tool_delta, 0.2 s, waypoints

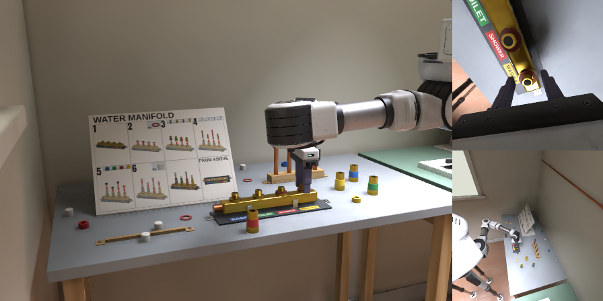R 216 412 1212, 0 100 0, -18 0 98, 50. Base. Camera 1292, 0 24 97, 100 2 0

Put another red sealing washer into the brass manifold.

R501500492500500500500 B500500500
